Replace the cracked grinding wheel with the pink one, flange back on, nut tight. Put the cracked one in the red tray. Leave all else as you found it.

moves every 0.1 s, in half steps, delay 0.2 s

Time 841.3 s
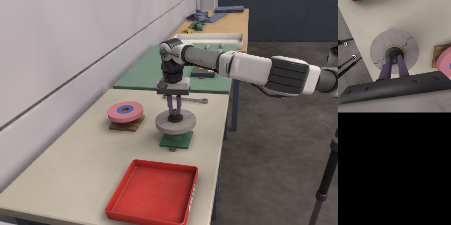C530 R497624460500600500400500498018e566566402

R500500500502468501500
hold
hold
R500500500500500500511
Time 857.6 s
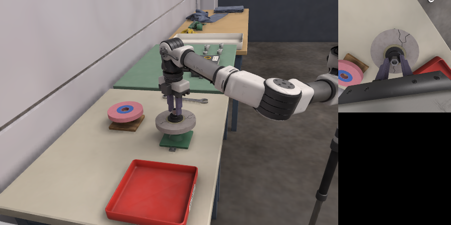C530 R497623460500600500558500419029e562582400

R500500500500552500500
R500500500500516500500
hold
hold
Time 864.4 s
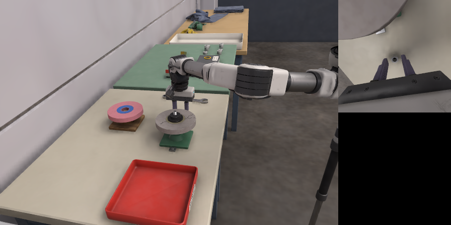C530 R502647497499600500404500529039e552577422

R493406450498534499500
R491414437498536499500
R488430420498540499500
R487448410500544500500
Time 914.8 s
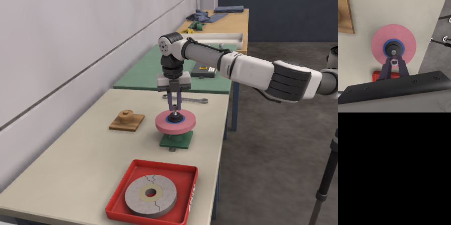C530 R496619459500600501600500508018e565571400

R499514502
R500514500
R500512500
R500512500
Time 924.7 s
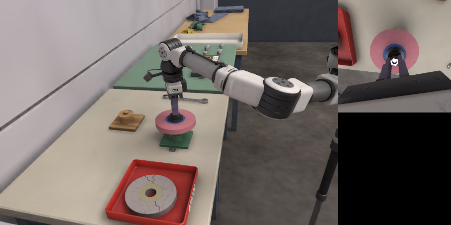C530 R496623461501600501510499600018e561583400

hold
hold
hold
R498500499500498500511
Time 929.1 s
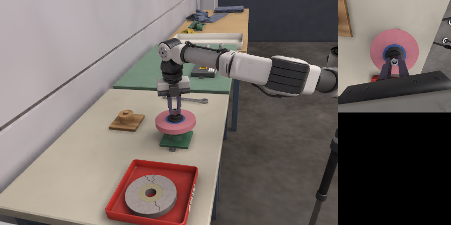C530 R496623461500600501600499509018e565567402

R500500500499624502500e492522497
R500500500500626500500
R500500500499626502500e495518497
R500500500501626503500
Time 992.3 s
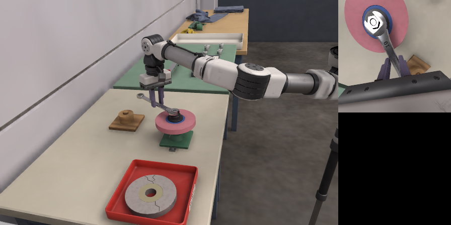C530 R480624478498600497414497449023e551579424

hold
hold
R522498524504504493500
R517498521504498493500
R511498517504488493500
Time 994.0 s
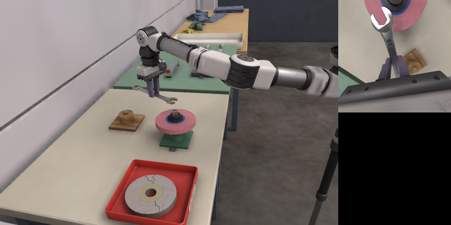C530 R477618492500600499434500425019e548578440

R551500582500482500500
R551506582500482500500
R551514582501484498500
R549522578501484498500e500508526
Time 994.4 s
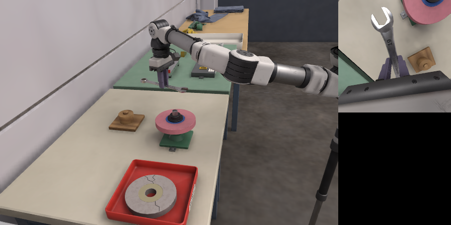C530 R487617509500600499445499416019e549576444

R550528576500484500500e500504529
R550534574500484500500
R547542570500486500500
R542554564500488500500
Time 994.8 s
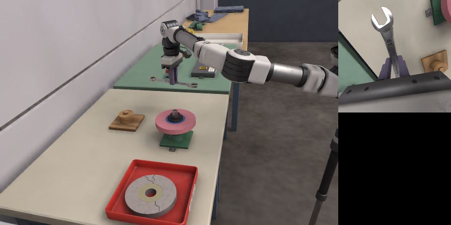C530 R498622524500600499455499411019e548577450

R538562554500490500500
R532570545502492501500e495532518
R526576537e496534514
R518574527500498500500e498534511
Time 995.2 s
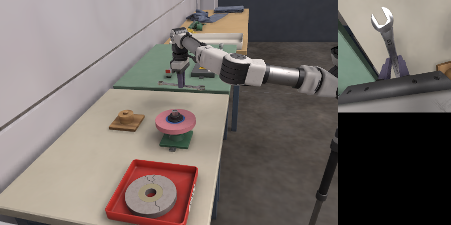C530 R506633537500600499463499407019e548583457

R511568519e499534509
R505552511e499524504
R502540504e499520502
R502524501e499512502
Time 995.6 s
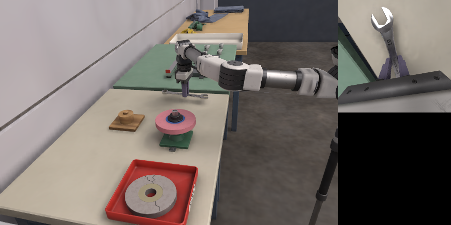C530 R510648542500600499464499407019e547589459

R500514500e500504500
R500506500
hold
hold
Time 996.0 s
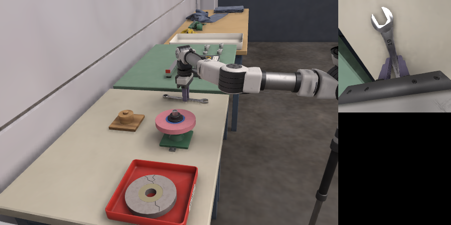C530 R510653542500600499464499407019e547592460

R500500500500500500526
hold
hold
hold
hold
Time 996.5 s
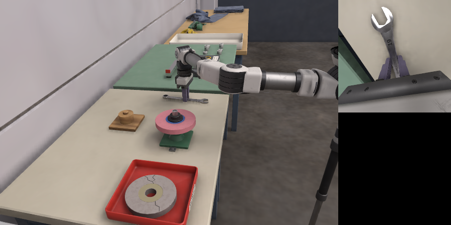C530 R510653542501600499464500407023e547592460

hold
R500496500
R500488500
R500474500
R500458500
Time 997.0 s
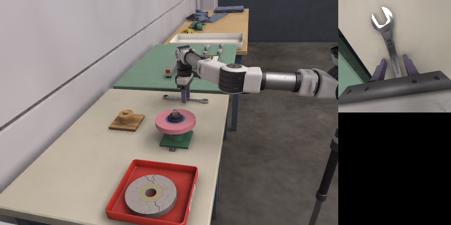C530 R510653542501600499464499407045e547592460

R502442501
R504432501
R509426497500500500525e505460496
R516422494e506456492
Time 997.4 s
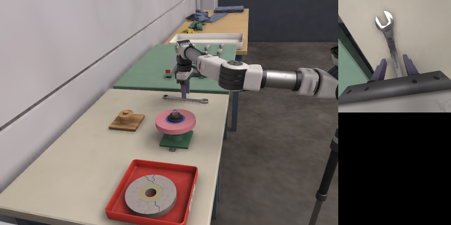C530 R510645542501600499464499407045e547589460

R523420494e507456490
R529420493e508460488
R526430493e508464488
R521452494
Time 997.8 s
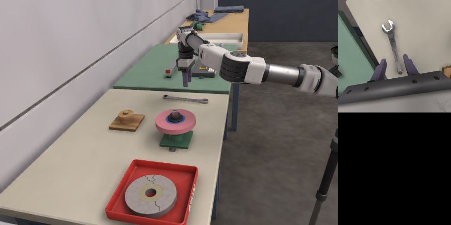C530 R513630541500600499464500407052e548581459

R511474498
hold
R500498500
hold
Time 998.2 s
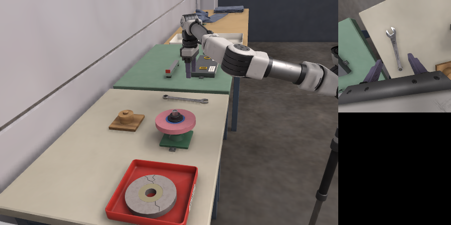C530 R517619540500600499464499407070e549575457

hold
hold
hold
hold
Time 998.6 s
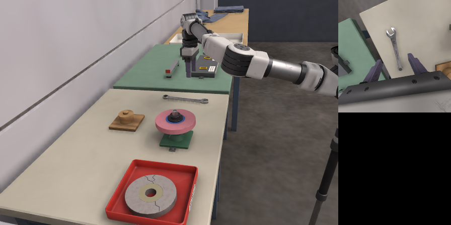C530 R517619540501600499464499407070e549575457

hold
hold
hold
hold
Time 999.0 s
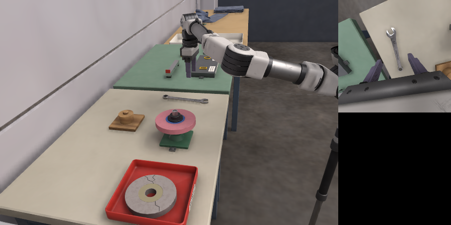C530 R517619540501600499465499407070e549575457

done
